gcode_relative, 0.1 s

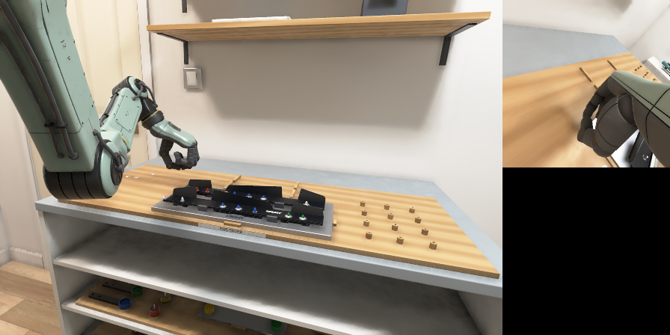R 547 285 61, 5 7 -100, 72 -69 -1, 0, tips 22 47 129, 25 63 131, 8 53 88, -13 49 78. Base. Camera -8 -375 312, 78 56 -27, 59 -81 3

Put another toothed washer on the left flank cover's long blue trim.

G91 G1 X-1.3 Y22.3 Z0.9 A0.1 B-0.5 C0.4 S0.4
